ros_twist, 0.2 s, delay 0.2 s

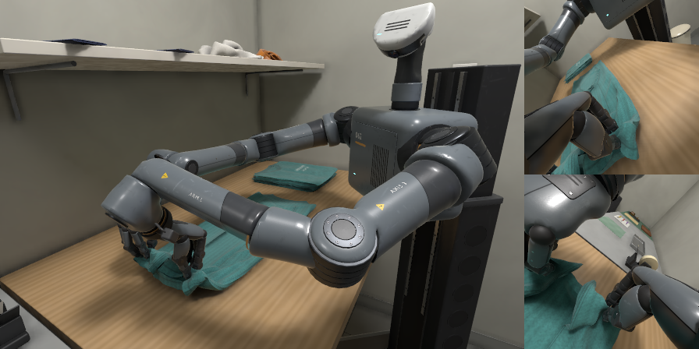R 704 14 864, 0 0 -100, 65 76 0, 2, tips 16 34 124, 24 51 125, 6 53 125, -13 48 122. L 583 109 865, -1 0 -100, 64 76 -1, 3, tips 15 -31 123, 24 -50 125, 6 -51 125, -13 -49 121. Base. Camera 499 672 1251, -13 -94 -31, -99 14 -3

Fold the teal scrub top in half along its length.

right_twist: {linear: {x: -0.042, y: -0.045, z: 0.060}, angular: {x: 0.00, y: 0.00, z: 0.00}}
right_gripper: {position: 0.000}
right_thumb: {thumb_x: 0.000, thumb_y: 0.000, thumb_z: 0.000}
right_index: {index_x: 0.000, index_y: 0.000, index_z: 0.000}
right_middle: {middle_x: 0.000, middle_y: 0.000, middle_z: 0.000}
right_ring: {ring_x: 0.000, ring_y: 0.000, ring_z: 0.000}
left_twist: {linear: {x: -0.034, y: -0.044, z: 0.066}, angular: {x: 0.00, y: 0.00, z: 0.00}}
left_gripper: {position: 0.000}
left_thumb: {thumb_x: 0.000, thumb_y: 0.000, thumb_z: 0.000}
left_index: {index_x: 0.000, index_y: 0.000, index_z: 0.000}
left_middle: {middle_x: 0.000, middle_y: 0.000, middle_z: 0.000}
left_ring: {ring_x: 0.000, ring_y: 0.000, ring_z: 0.000}
cmd_vel: {linear: {x: 0.000, y: 0.000}, angular: {z: 0.00}}
